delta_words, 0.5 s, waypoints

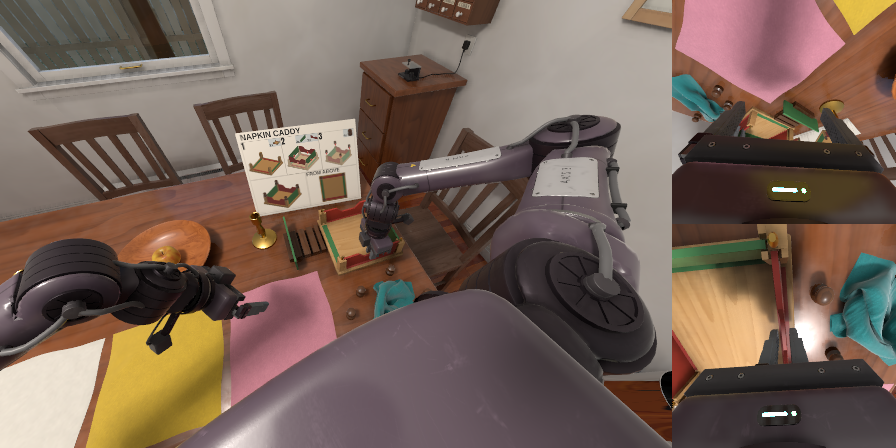R 113 619 364, 0 100 0, 34 0 -94, 15. L -207 489 188, 24 91 35, -83 0 56, 110. Base. Head -33 52. Camera 673, 0 79 61, 100 0 0

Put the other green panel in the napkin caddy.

R left 21 up 58 away 4 cw 7 L right 0 tipaway 0 B500500500
